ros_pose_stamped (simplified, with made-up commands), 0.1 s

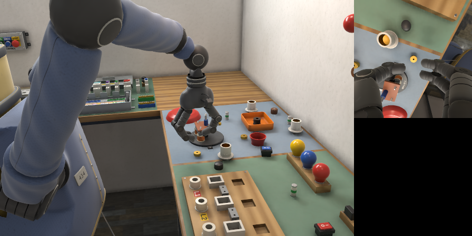R 542 5 73, 0 -1 -100, -92 -39 0, 32, tips 0 -28 158, 15 27 160, -15 27 160. Base. Camera 509 -975 571, -3 92 -40, 100 1 -4
pose: {position: {x: 0.5422, y: 0.0054, z: 0.0732}, orientation: {x: 0.833, y: -0.554, z: 0.003, w: 0.004}}
gripper: {position: 0.0323}
thumb: {thumb_x: 0.0000, thumb_y: -0.0282, thumb_z: 0.1585}
index: {index_x: 0.0152, index_y: 0.0266, index_z: 0.1605}
middle: {middle_x: -0.0152, middle_y: 0.0266, middle_z: 0.1604}
base: {forward: 0.0000, left: 0.0000, turn_left: 0.000}

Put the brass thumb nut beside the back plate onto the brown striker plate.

pose: {position: {x: 0.5416, y: 0.0058, z: 0.0414}, orientation: {x: 0.832, y: -0.554, z: 0.002, w: 0.002}}
gripper: {position: 0.0320}
thumb: {thumb_x: 0.0000, thumb_y: -0.0281, thumb_z: 0.1585}
index: {index_x: 0.0152, index_y: 0.0267, index_z: 0.1604}
middle: {middle_x: -0.0152, middle_y: 0.0261, middle_z: 0.1606}
base: {forward: 0.0000, left: -0.0001, turn_left: 0.000}
